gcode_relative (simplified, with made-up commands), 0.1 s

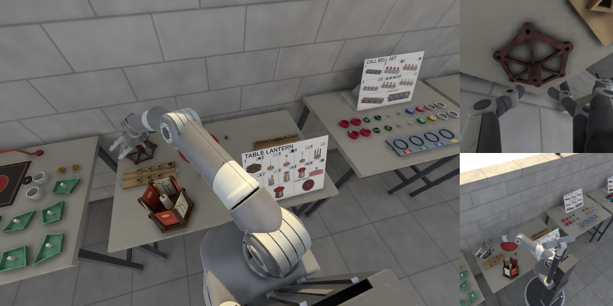R 816 422 847, 43 29 -86, -47 88 6, 45, tips 0 -35 176, 30 117 164, 0 33 178, -30 124 157. Base. Camera 9 133 1681, 55 -19 -81, -33 -95 0

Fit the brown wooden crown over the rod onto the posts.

G91 G1 X-0.1 Y-0.3 Z-5.1 A0.0 B0.0 C0.0 S44.8
